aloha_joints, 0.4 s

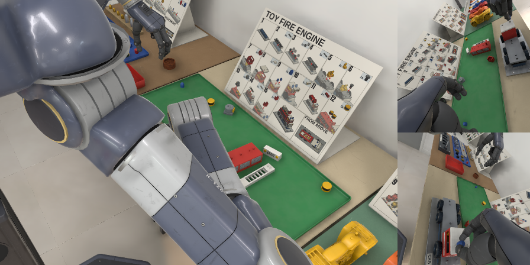R joints 68 60 -122 127 41 -49 12, 300 -71 139, -1 1 -100, 50 87 0, 1, tips 15 36 124, 16 58 125, 6 45 62, -10 42 56, -22 42 51. L joints 39 29 -11 94 47 -114 -68, 439 292 192, 0 0 -100, -47 88 0, 64, tips 15 -7 124, 23 -86 125, 6 -86 125, -10 -40 66, -21 -39 59. Torso joints 693. Base. Camera -5 -564 748, 43 59 -68, 81 -58 1
[0.678, 0.507, -0.185, 1.642, 0.827, -1.993, -1.181, 0.66, 0.015, -0.007, 0.124, 0.023, -0.086, 0.125, 0.006, -0.086, 0.125, -0.010, -0.040, 0.066, -0.021, -0.039, 0.059, 1.193, 1.053, -2.136, 2.216, 0.712, -0.857, 0.209, 0.01, 0.015, 0.036, 0.124, 0.016, 0.058, 0.125, 0.006, 0.045, 0.062, -0.010, 0.042, 0.056, -0.022, 0.042, 0.051, 0.693, 0.000, 0.000, 0.000]

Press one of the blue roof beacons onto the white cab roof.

[0.679, 0.506, -0.185, 1.642, 0.827, -1.992, -1.182, 0.66, 0.015, -0.007, 0.124, 0.023, -0.086, 0.125, 0.006, -0.086, 0.125, -0.010, -0.040, 0.065, -0.021, -0.039, 0.059, 1.200, 1.044, -2.156, 2.196, 0.709, -0.835, 0.202, 0.00, 0.016, 0.048, 0.120, 0.018, 0.047, 0.121, 0.006, 0.045, 0.062, -0.011, 0.042, 0.056, -0.021, 0.041, 0.051, 0.693, 0.000, 0.000, 0.000]
